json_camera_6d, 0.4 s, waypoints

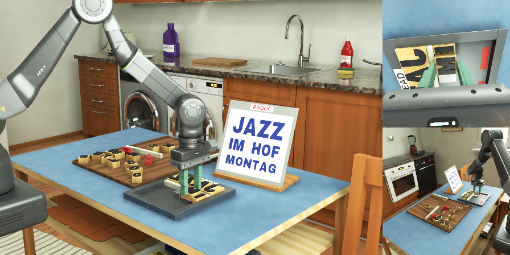R -1 168 1308, 1 97 25, -71 18 -68, 41. Base. Camera 530, -1 -97 -25
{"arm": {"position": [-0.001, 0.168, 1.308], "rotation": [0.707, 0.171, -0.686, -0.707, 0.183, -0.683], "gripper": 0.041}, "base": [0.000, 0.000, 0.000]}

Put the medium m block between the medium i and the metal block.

{"arm": {"position": [0.002, 0.176, 1.308], "rotation": [0.707, 0.170, -0.687, -0.707, 0.186, -0.682], "gripper": 0.056}, "base": [0.000, 0.000, 0.000]}
